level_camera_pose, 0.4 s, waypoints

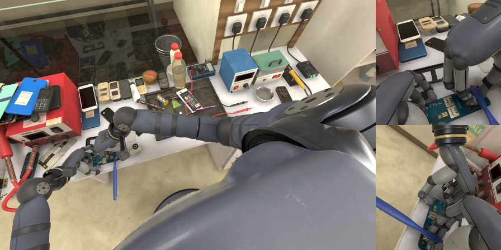R -279 641 212, 0 100 -4, -98 -1 -19, 8, tips 16 34 124, 24 57 125, 7 57 125, -10 43 56, -22 41 51. L -338 664 192, 45 88 14, 30 0 -96, 22, tips 17 -21 107, 17 -71 108, 6 -46 62, -10 -43 56, -22 -42 51. Base. Head -35 62. Camera 661, 0 89 46, 100 0 0
R430660303500600496402499481008t500500500i500500500m500500500r500500500l500500500 L416666298545588514530500404022t500500500i500500500m500500500r500500500l500500500 B500500500 E500500

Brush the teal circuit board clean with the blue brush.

R431657306500600496402499481000t502518494i498491497m499493497r500499500 L415666298545588514529500404007t500490497i502510497r500500501
